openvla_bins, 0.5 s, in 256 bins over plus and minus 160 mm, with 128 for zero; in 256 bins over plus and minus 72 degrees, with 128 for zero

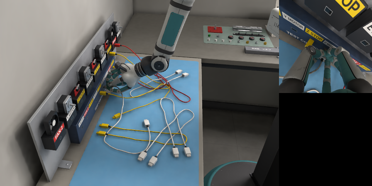R -129 -38 1124, -83 34 43, 33 -31 89, 6, tips 0 -9 142, 7 -2 141, 5 7 142, -3 15 144, -10 -12 144. Camera 688, -1 -81 -59

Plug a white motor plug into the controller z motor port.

125 128 128 128 128 128 22 128 131 125 125 129 125 126 125 124 130 125 124 131 130 124
